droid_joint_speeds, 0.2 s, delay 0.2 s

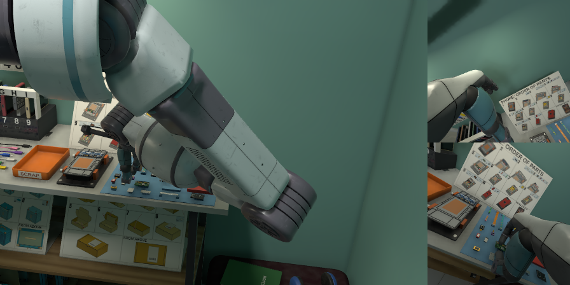R joints 25 43 -47 124 6 -83 67, 514 -168 45, 0 0 -100, 98 -19 0, 8, tips 24 38 133, 26 79 135, 8 54 93. L joints 88 23 -55 101 47 -105 58, 726 -4 510, 0 -1 -100, -100 0 0, 119, tips 22 14 152, 30 -130 154, 6 -130 154. Torso joints 553. Camera -634 -375 707, 91 -1 -42, 2 -100 7

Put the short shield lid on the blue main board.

[-0.03, -0.01, -0.01, -0.05, -0.03, 0.06, 0.01, 0.93, 0.000, 0.000, 0.000, 0.000, 0.000, 0.000, 0.000, 0.000, 0.000, 0.00, 0.00, 0.00, -0.01, 0.00, 0.00, 0.00, 0.00, 0.000, 0.000, 0.000, 0.000, 0.000, 0.000, 0.000, 0.000, 0.000, 0.000]
